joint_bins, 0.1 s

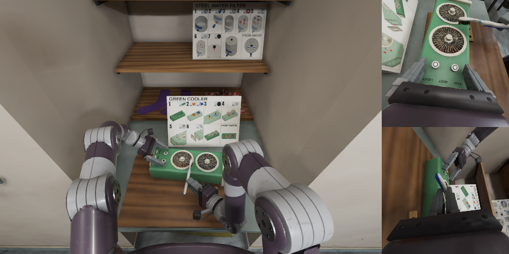R joints -14 28 66 106 -27 -96 87, 388 1 140, 72 66 -21, 23 6 97, 10. L joints 13 67 8 61 -132 -73 -137, 551 138 111, -8 -75 -66, -99 11 0, 90. Torso joints 756. Base. Camera 24 0 816, 72 0 -69, 0 -100 0

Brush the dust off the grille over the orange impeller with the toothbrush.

128 128 128 128 128 128 128 0 128 128 128 128 128 128 128 244 128 128 128 128
